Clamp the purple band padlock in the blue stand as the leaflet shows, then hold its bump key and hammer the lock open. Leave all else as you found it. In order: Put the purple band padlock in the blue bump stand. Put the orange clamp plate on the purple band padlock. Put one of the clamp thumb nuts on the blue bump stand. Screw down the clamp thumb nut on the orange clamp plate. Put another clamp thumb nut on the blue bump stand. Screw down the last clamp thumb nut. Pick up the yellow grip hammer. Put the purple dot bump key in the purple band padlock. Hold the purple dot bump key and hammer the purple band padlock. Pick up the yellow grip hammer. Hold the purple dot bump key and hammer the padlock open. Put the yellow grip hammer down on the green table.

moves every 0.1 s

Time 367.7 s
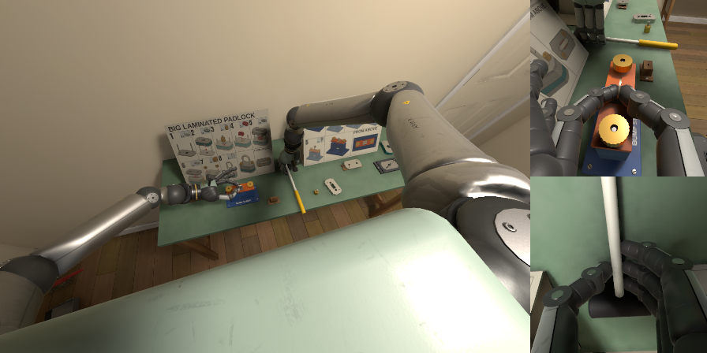C558 R529681374501600500403501475008t500485646i523511647m500511647r477510647e576564338 L473661337589534530531503405000t500508644i523422645m500495646r477422646e380600251 E484558

Rt500515493i500492496m500492496r500494497
Rt500523488i500488495m500488495r500491495
Rt500523488i500487495m500488495r500489495
hold
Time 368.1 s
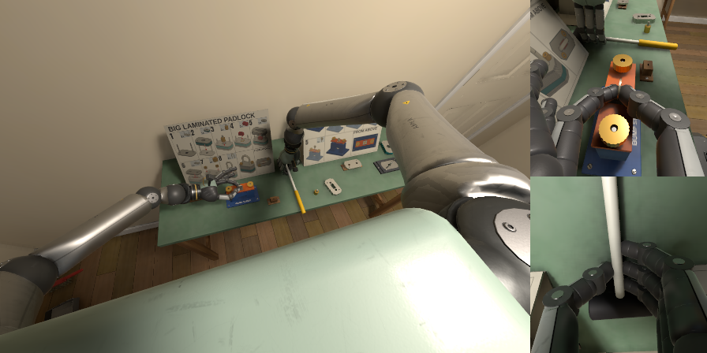C558 R529682374501600500403501475004t500487644i523510647m500510647r477510646e576564338 L473661337589534530531503405000t500508644i523422645m500495646r477422646e380600251 E484558

Rm500487495
hold
Rm500488495
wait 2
R501488498
R501476495
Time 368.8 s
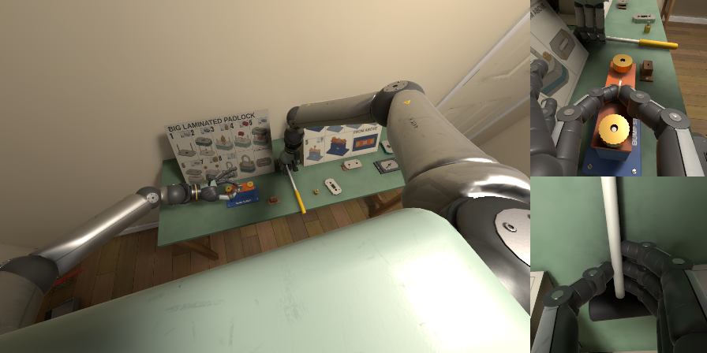C558 R529680374501600500403501475004t500487644i523510647m500510647r477510646e577563338 L473661337589534530531503405000t500508644i523422645m500495646r477422646e380600251 E484558

R502467489 Lt500484492i500501501m500530481
R504463481500500501500e520478497 Lt500490495i500502501m500522487r500501500
R503464476498500505500 Lt500492497m500518490
R501467474496500510500 Lt500491496i500501500m500520489
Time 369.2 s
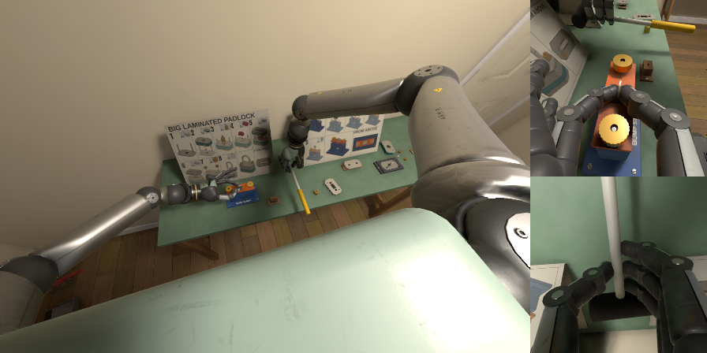C558 R530665367498600500403498475004t500487644i523510647m500510647r477510646e587555336 L473661337589534530531503405000t500508644i523424645m500494646r477423646e380600251 E484558

R498477479495500514500 Lt500488494i500499500m500524486
R495488487494500517500 Lt500486493m500527484
R494493490494501518500 Lt500484491m500529481r500499500
R493493491494501518500 Lt500482490m500532478
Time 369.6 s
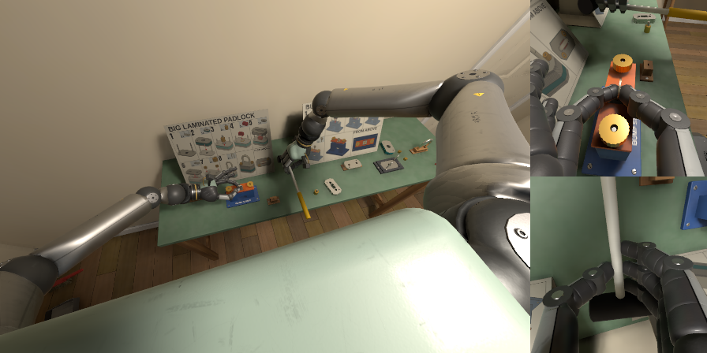C558 R528659360474596492406473477004t500487644i523510647m500510647r477510646e602555329 L472661337589534530531503405000t500508644i523422645m500495646r477423646e380600251 E484558

R493493490494500519500 Lt500481490m500533477
R494493490495500519500 Lt500484491m500531480
R494492489495501519500 Lt500482490m500533477
R494492488495501519500
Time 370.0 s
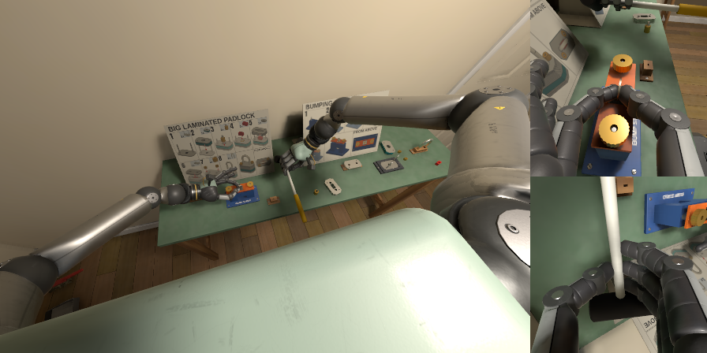C558 R524656356449585485418447481004t500487644i523510647m500510647r477510646e611558322 L472661337589534530531503405000t500508644i523422645m500495646r477422646e380600251 E484558

R494492489495500519500
R494493489495500519500e509507491
R494492488496500518500
R494492487496500518500
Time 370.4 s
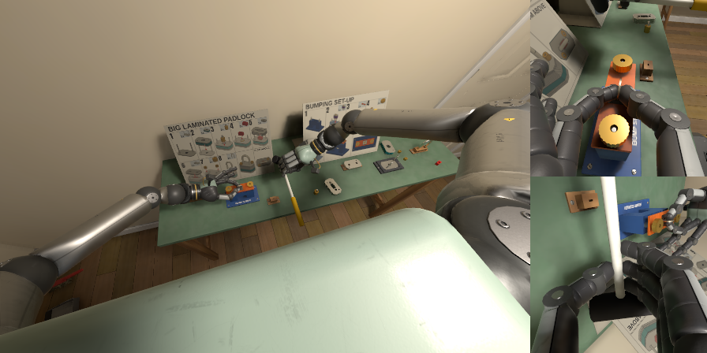C558 R521652352428566479436425486004t500487644i523509647m500510647r477510646e616561316 L472661337589534530531503405000t500508644i523422645m500495646r477422646e380600251 E484558

R495492487496501519500
R495492487496501519500
R495492488496500518500
R494492487496500519500
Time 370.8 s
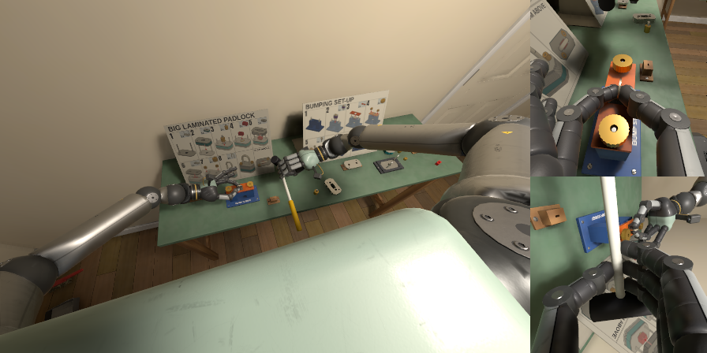C558 R518649347413542476458409491004t500487644i523509647m500510647r477510646e619567312 L472661337589534530531503405000t500508644i523422645m500495646r477422646e380600251 E484558

R493492486496500519500
R494493487496500518500 Lt500484492m500530481
R494493488496500517500 Lt500487494m500526484
R496493489497500515500 Lt500485492m500529481
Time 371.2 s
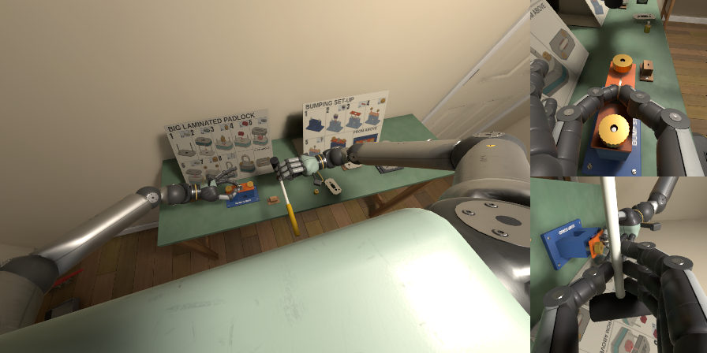C558 R516645342405516474485401497004t500487644i523509647m500510647r477510646e619575309 L472661337589534530531503405000t500508644i523422645m500495646r477422646e380600251 E484558

R497494490498500512500 Lt500483491m500532479
R497495491498500510500 Lt500481490m500533477
R497496493498500508500
R497497495499500506500
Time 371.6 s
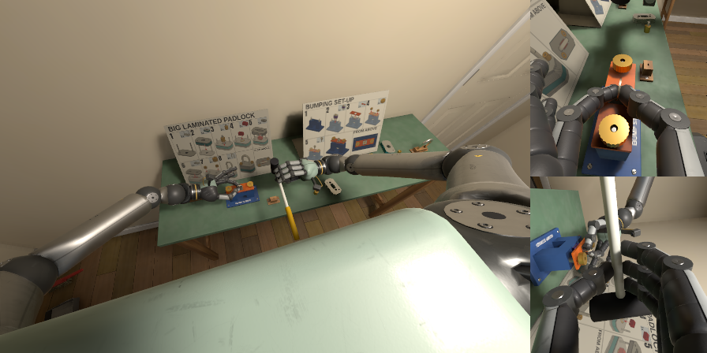C558 R514643338404500474500400500004t500487644i523509647m500510647r477510646e618581307 L472661337589534530531503405000t500508644i523422645m500495646r477422646e380600251 E484558

R498498496499500504500 Lt500482490
hold
hold
hold
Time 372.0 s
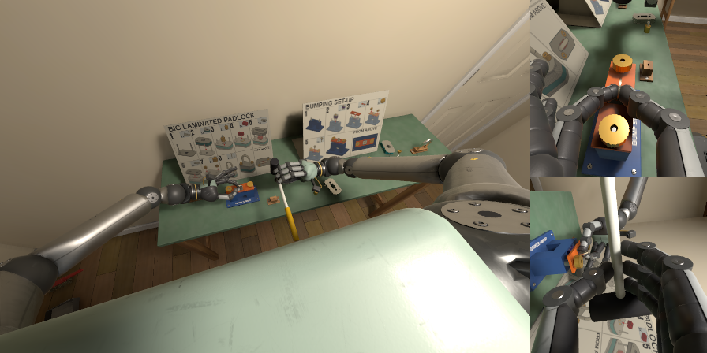C558 R514643338404496474504400501004t500487644i523509647m500510647r477510646e617583306 L472661337589534530531503405000t500508644i523422645m500495646r477422646e380600251 E484558

R489497496500499500500
R477496492500498501500
R467496488499497501500
R461496487499496501500
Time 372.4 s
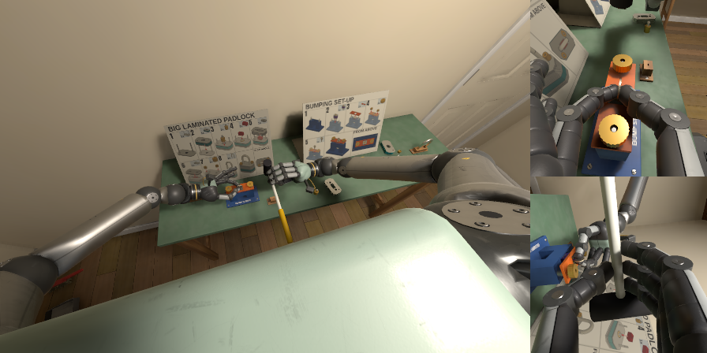C558 R505642335404495471505400502004t500487644i523509647m500510647r477510646e614585308 L472661337589534530531503405000t500508644i523422645m500495646r477422646e380600251 E484558

R459495486499496501500 Lt500484492m500530481
R461495486499496501500e478509514 Lt500483491m500532479
R466495488499496501500 Lt500484491m500530480
R472497490500497501500 Lt500487494i500501500m500526484
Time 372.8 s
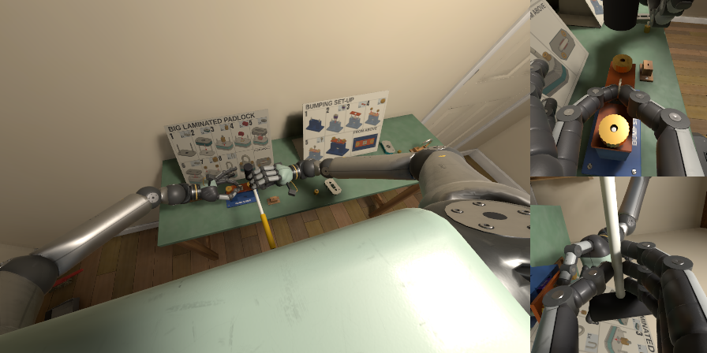C558 R489640330407492465507400504004t500487644i523509647m500510647r477510646e606589313 L473661337589534530531503405000t500508644i523423645m500495646r477422646e380600251 E484558

R479497492500498501500 Lt500488494m500525485
R484497493t500521489i500487494r500489495 Lt500494497m500517491
R491498496 Lt500492497m500519490
Lt500489495i500499500m500522488
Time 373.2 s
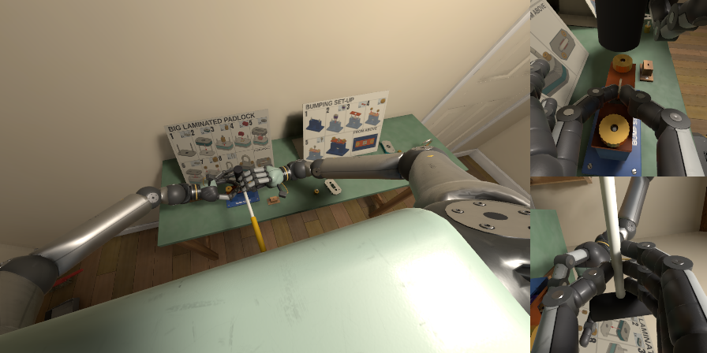C558 R482640327407492463507400504004t500487644i523509647m500510647r477510646e602592315 L473661337589534530531503405000t500509644i523424645m500495646r477422646e380600251 E484558

Lt500487494m500525485
Lt500485492m500528482
R501497498 Lt500482490m500532478
R501490496499500501500 L500499498500498500500t500481489m500533477
R502482495498501502500 L500499498500496500500t500481490
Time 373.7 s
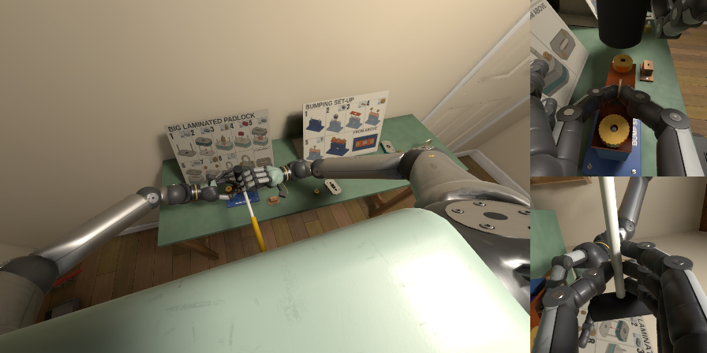C558 R482638327407491463508400505004t500487644i523509647m500510647r477510646e603591315 L473661337589534531532503405000t500508644i523423645m500495646r477422646e380601250 E484558

R501477495 Lt500484491m500530480
R500469497 L500499498501501500500t500482490m500533477
R499434500e519472502 L500499500501511500500
R498414500e524463501 L499499502500519500500
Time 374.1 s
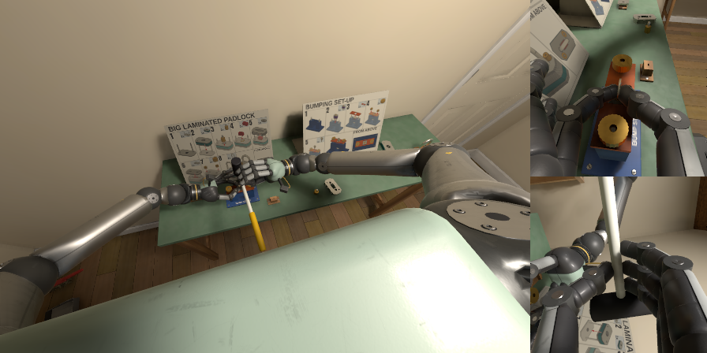C558 R482620326407489465509401506004t500487644i523509647m500510647r477510646e609584314 L473661337590534528528504404000t500508643i523423645m500495646r477422646e381600253 E484558

R500476499 L499499501499514500500t500484492m500530480
R502557498 Lt500490495i500501500m500523487r500501500
R502594497 Lt500494497m500517491
R501595498 Lt500491496m500520489
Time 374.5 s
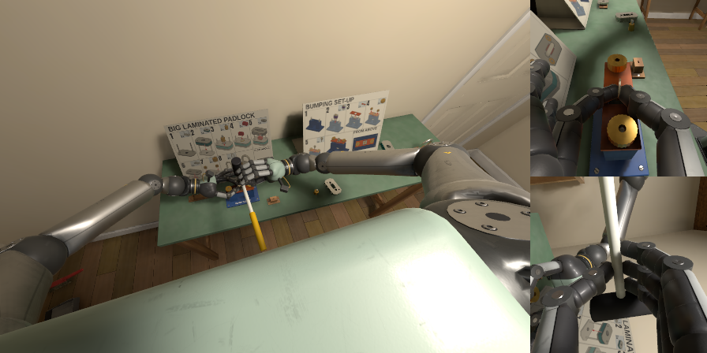C558 R482632326407489464509401506004t500487644i523509647m500510647r477510646e605589314 L472661337593534516516503401000t500509644i523424646m500495646r477423646e383597260 E484558

R501592498 Lt500488495i500499500m500523487
R501561497 Lt500484493m500528483r500499499
R500493497t500520490i500489495r500484493e503494503 Lt500483491m500531480
R499438502t500517491m500484493r500478492 Lt500481489m500533477
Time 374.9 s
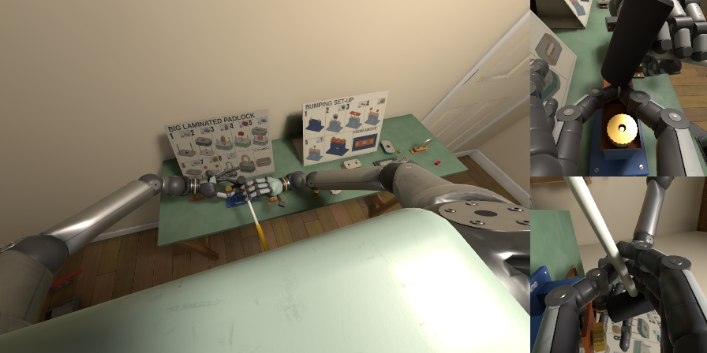C558 R483653326407488464510401505002t500491643i523507646m500512647r477517648e596600313 L472661338593534516516503401000t500508644i523422645m500495646r477423645e383597261 E484558

R497410502i500489495m500486494r500484495
Rt500518490i500486493r500492497 L501499499501504500500
R501509497t500512493i500495498m500488495r500495498 L500499500501509500500
R501536498t500511494m500487495 L500499501500509500500
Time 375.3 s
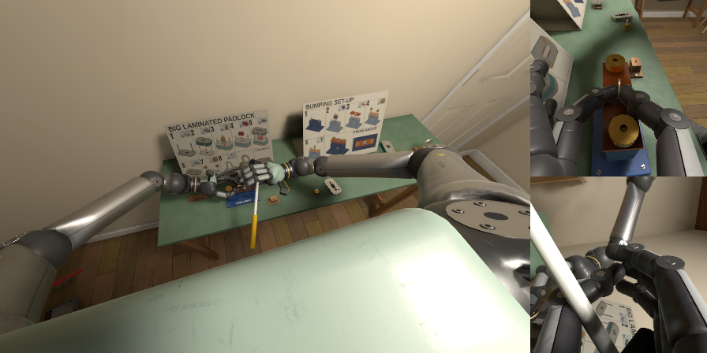C558 R482635326407490465509401506000t500498640i523496641m500509646r477502643e604590314 L472661338593534510510504401000t500508644i523422645m500495646r477423645e385596265 E484558

R500520499i500500501
R500503499 Lt500483491m500530480
Rt500511494m500486495r500498500 Lt500485493m500527484
Ri500499500 Lt500487494i500501500m500524486r500501501
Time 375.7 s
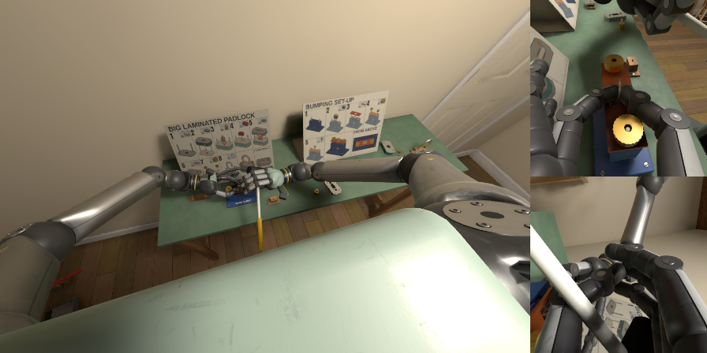C558 R482640326407489464509401506000t500498640i523496642m500510647r477499642e602593314 L472661338594534507506504400000t500508644i523422645m500495646r477423645e386595267 E484558

R505499502501501499500 L500499498500496500500t500492497i500502501m500518491r500502501
R512500506501501498500t500512494m500485494 L501499496500488500500t500489495i500501500m500521488r500501501
R519500509501501497500i500499500r500499500 L501499495500484500500t500492497m500516492
R523500511501502497500m500484494 L501499495500485500500t500489495i500499499m500519490
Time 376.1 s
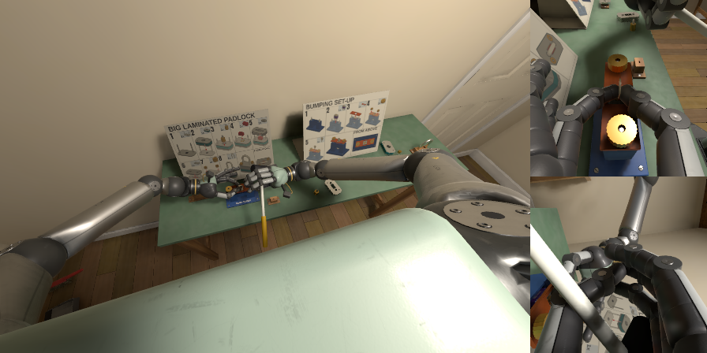C558 R487640329407492466507400505000t500499641i523496642m500510647r477497642e605591313 L473661337592534520520503402000t500509644i523424646m500495646r477423646e382599257 E484558

R526501513502502497500t500512493i500499500r500498500 L500499497500489500500t500487494m500523487r500499500
R527502514502502497500i500499500 Lt500485492m500526484
R527502515501502497500t500512493i500499500m500483493 Lt500484491m500529481
R527502514501502497500t500513493i500499500 Lt500482490m500532479
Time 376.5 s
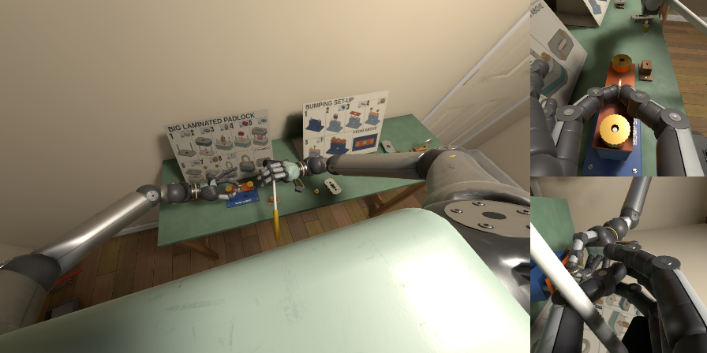C558 R498642335405497469503400503000t500499641i523495642m500510647r477496642e610586311 L472661337589535529529503405000t500508644i523423645m500495646r477422646e381601252 E484558

R527501514502502496500i500499500 Lt500488494m500524486
R527501514502502496500m500482493e508488500 L500499498t500493497i500501501m500517492
R526501514501502496500i500499500r500499500e506489501
R527502514501502496500t500513492r500499499 Li500500501
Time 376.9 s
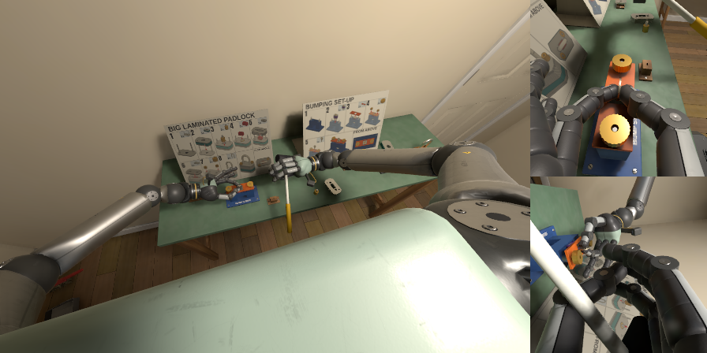C558 R510643342404502472497400501000t500500641i523494642m500510648r477495642e615581310 L472661337589534529530503405000t500509644i523423646m500494647r477422646e381601252 E484558

R528502514502502497500i500499499 Li500499500m500517491r500500499
R527502514502502496500m500481492r500499499
R524502515502502494500i500499500
R519504516503502491500
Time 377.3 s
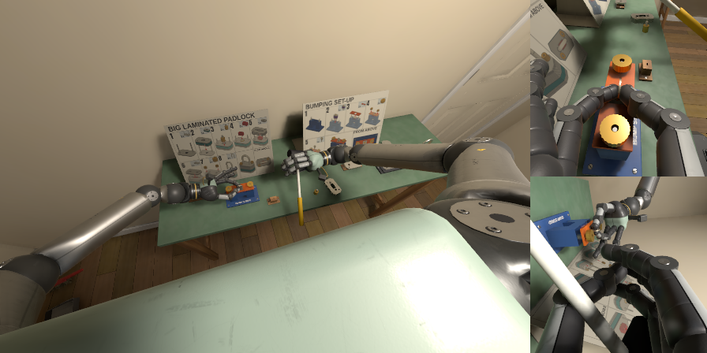C558 R522644349404509475491400498000t500500641i523493641m500510648r477494641e618577309 L472661337589535529530503405000t500509644i523422646m500494647r477423645e380601252 E484558

R511505514503501489500 Lt500490495m500520489
R504505512504500487500 Lt500488494m500523487
R499506509504500486500 Lt500485493m500526484
R498506509503500486500 Lt500488494m500524486r500500501
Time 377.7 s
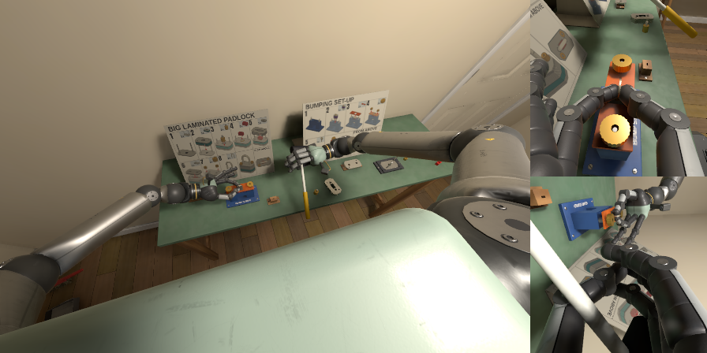C558 R525648355407528477473404493000t500500641i523492641m500510648r477494641e617571312 L472661337589534529530503405000t500508644i523422646m500495646r477422645e381601251 E484558

R498505509503500486500 Lt500492497m500517492r500501501
R498505509504500486500
R498506509504500486500 Lm500517491r500501500
R498506509503500486500e489487515 Lt500490495m500520489
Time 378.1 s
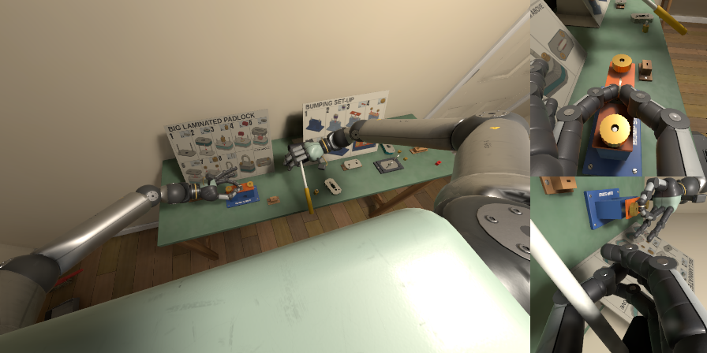C558 R525651360414547479454412489000t500500641i523492641m500510648r477494641e615566316 L472661337589534529530503405000t500509644i523422646m500494647r477423646e381601251 E484558

R498505509503500486500 Lt500487493m500523486r500499500
R498505509504500486500 Lt500485492m500526484
R499505508504500486500 Lt500488494m500524487
R499504507503500486500 Lt500493497m500517492r500501500
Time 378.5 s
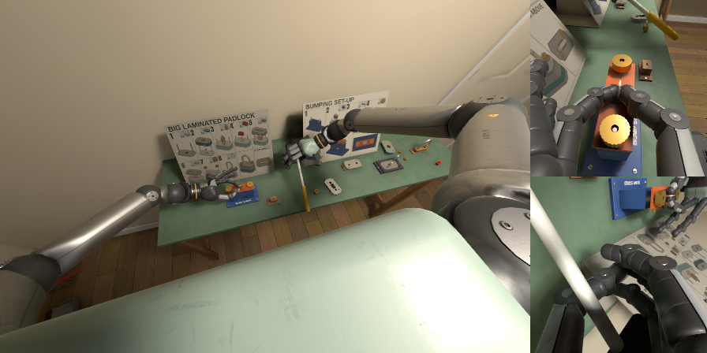C558 R525655364426564482438423484000t500500641i523492641m500510648r477494641e611560321 L472661337589534529530503405000t500508644i523422646m500495646r477422645e381601251 E484558

R500504506503500486500 Lt500492496m500518490
R501504505503499486500 Lm500517491
R501504505503500486500 Lt500490495m500520489
R501504505504500486500 Lt500491496m500518490
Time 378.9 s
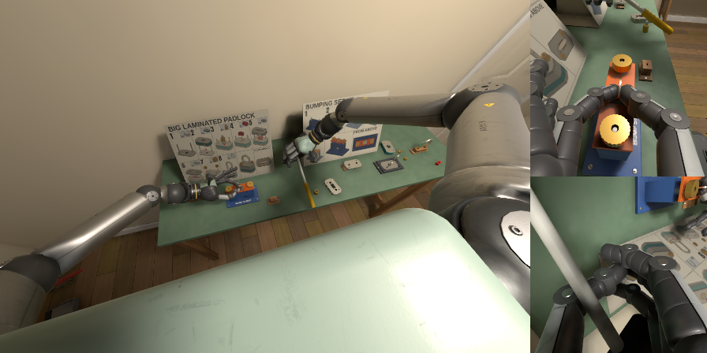C558 R525657367440579485423438481000t500500641i523492641m500510648r477494641e607557325 L472661337589534529530503405000t500509644i523422646m500495647r477423645e381601251 E484558

R501504505504500486500 Lt500492496m500517491
R501504505504500486500
R501504505503500486500 Lt500490495m500520489r500499500
R501505504503500486500 Lt500487494m500523487
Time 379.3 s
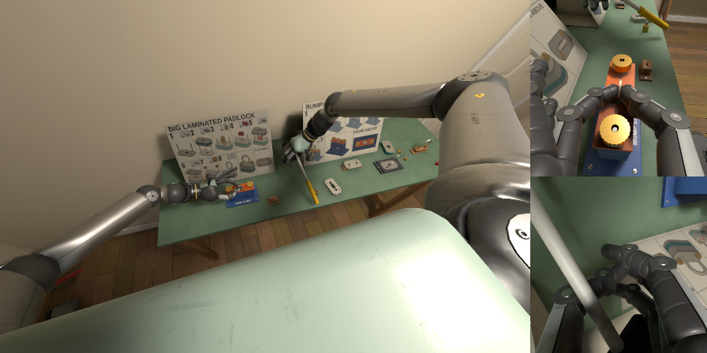C558 R527660370458590489413456478000t500500641i523492641m500510648r477494641e601554329 L472661337589534529530503405000t500509644i523422646m500495647r477423645e381601251 E484558

R501505504504500487500 Lt500485493m500526485
R501505504504500487500e476492513 Lt500487494m500523487r500501500
R501506504503500487500e473494513 Lt500492497m500517492
R501507503503500487500 Lt500491496m500518490
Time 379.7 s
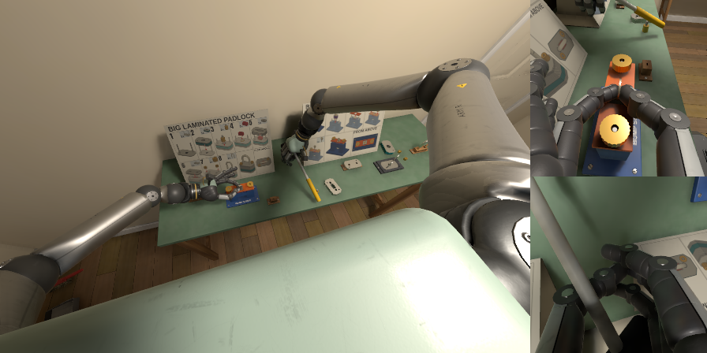C558 R527663373476597494406475476000t500500641i523492641m500510648r477494641e592551334 L472661337589534529530503405000t500508644i523422646m500494647r477423645e381601251 E484558

R502508501503500488500 Lt500489495m500522488
R502507501503500489500 Lt500490496m500519490
R502506501502500491500 Lt500492496m500517491
R502506500502500492500
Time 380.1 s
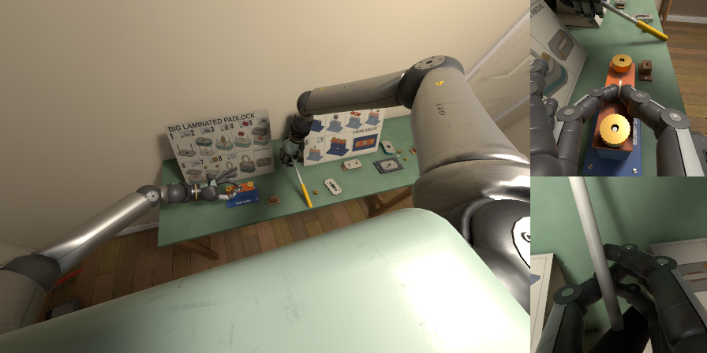C558 R529667374491600498403491476000t500500641i523492641m500510648r477494641e583552337 L473661337589534529530503405000t500509644i523422646m500494647r477423645e381601251 E484558

R502505499502500493500 Lt500491496m500518490
R501504500502500494500 Lt500488495m500522488r500499500
R501502500501500496500i500499499 Lt500490496m500519490
R500500499 Lt500489494m500521488
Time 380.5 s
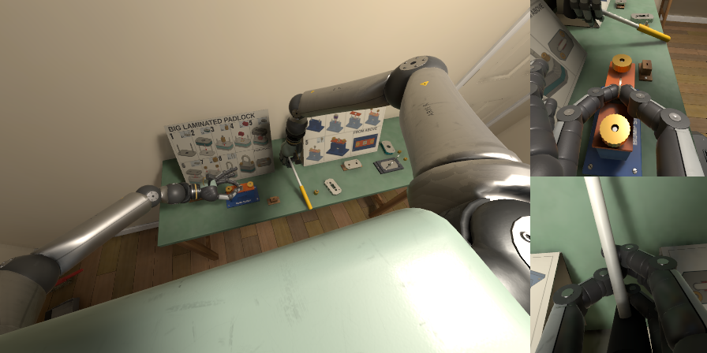C558 R529669375500600500403500476000t500500641i523493642m500510648r477494641e578552339 L473661337589534529530503405000t500509644i523422646m500495647r477422645e381601251 E484558

R500499498500500499500 Lt500491495m500519490r500501500
Lt500492496m500517491
Lt500491496m500519490
R500502502 Lt500487494m500523487r500499500
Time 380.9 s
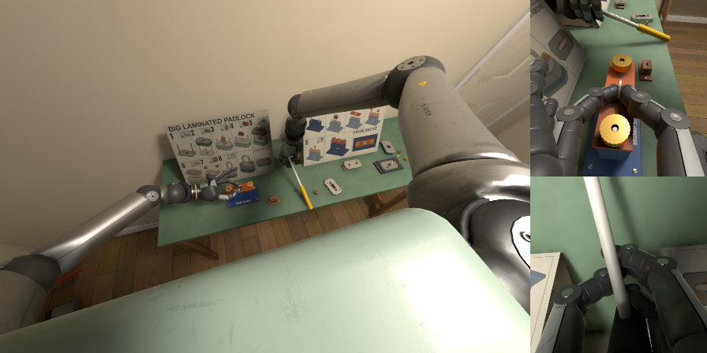C558 R529669375501600500403501476000t500500641i523492641m500510648r477494641e578552339 L473661337589534529530503405000t500509644i523422646m500495647r477423645e381601251 E484558

R499508506 Lt500485492m500526484
R498513507 Lt500483491m500529481
R498514507 Lt500482490m500532479
R499515505 Lt500481489m500533478
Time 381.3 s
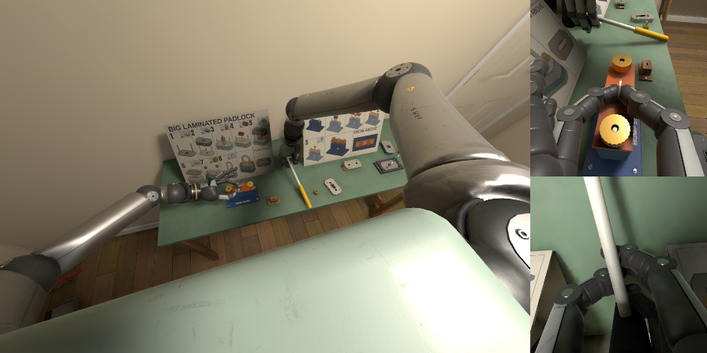C558 R529675378501600500403501476000t500500641i523492641m500510648r477494641e574556339 L473661337589534529530503405000t500508644i523422646m500495646r477422645e381601251 E484558

R500516503 Lt500486493m500525485r500501500
R500515501 Lt500489495m500521488
R500512501 Lt500487494m500524486
R500508500 Lt500492497m500516492r500501500
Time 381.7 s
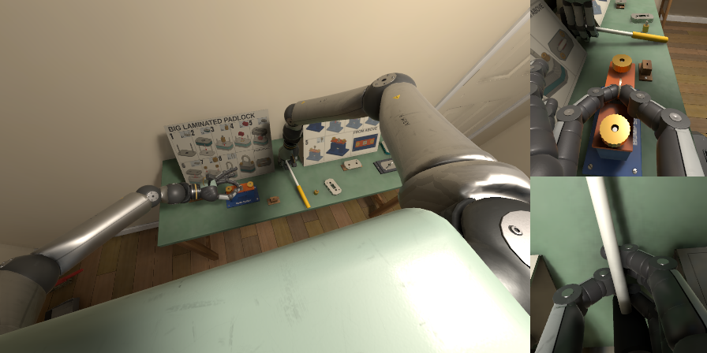C558 R528682379501600500403501475000t500500641i523492641m500510648r477494641e570561339 L473661337589534529530503405000t500508644i523422646m500495646r477423645e381601251 E484558

Lt500490495m500520489r500499500
Lt500488494m500523487r500499500
Lt500485492m500526484
Rm500484493 Lt500483491m500530481
